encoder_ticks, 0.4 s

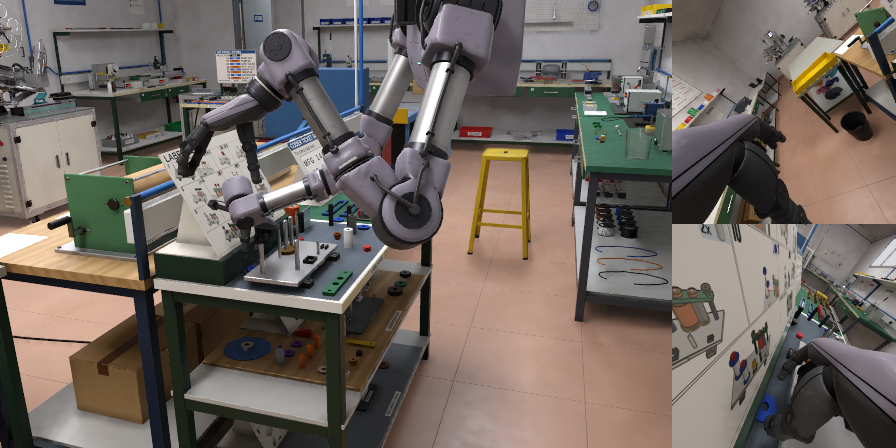R joints 20 -7 51 -42 -88 127, 470 -317 857, 8 -6 -99, -41 -91 2, 30, tips 15 15 125, 23 78 126, 5 44 74, -11 40 66, -27 37 60. L joints 14 27 138 -160 104 -172, 438 231 1195, 13 16 -98, -99 11 -12, 96, tips 15 12 123, 26 -105 124, 5 -106 125, -16 -106 122, -40 -102 103. Torso joints 627. Base. Camera 248 1257 1424, 0 -95 -30, -100 1 -2
2276,1968,2631,1566,1045,3495,30,15,15,125,23,78,126,5,44,74,-11,40,66,-27,37,60,2206,2351,3615,224,3233,97,96,15,12,123,26,-105,124,5,-106,125,-16,-106,122,-40,-102,103,627,0,0,2048

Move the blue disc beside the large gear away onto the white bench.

2318,1976,2468,1569,1140,3577,30,15,15,125,23,78,125,5,44,74,-11,40,66,-27,38,60,2206,2351,3615,224,3233,97,96,15,12,123,26,-105,124,5,-106,125,-16,-106,122,-40,-102,103,627,0,0,2048
